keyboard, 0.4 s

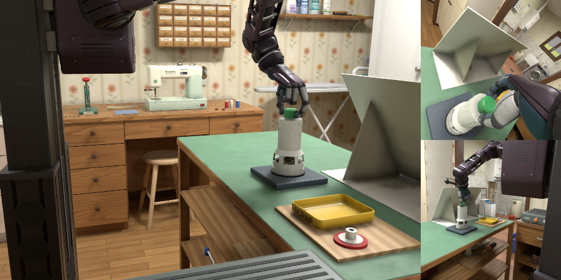R 199 158 973, 0 100 1, 75 0 -67, 36, tips 13 15 104, 20 64 105, 6 63 106, -8 33 56, -18 33 50. Base. Camera 334, 0 23 97, 100 0 0

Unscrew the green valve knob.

> w1 e12
